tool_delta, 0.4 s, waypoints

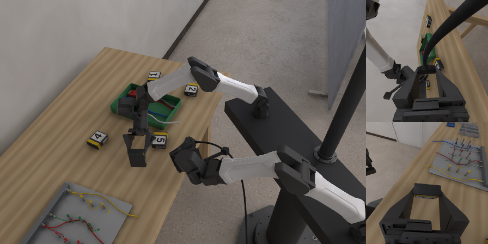R -217 973 750, -4 57 -82, -100 4 7, 60. L -10 954 772, -32 31 89, 29 93 -22, 39. Camera 1096, -3 73 68, 100 4 0

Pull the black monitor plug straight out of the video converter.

R501499501500500500490 L496499496500499500490
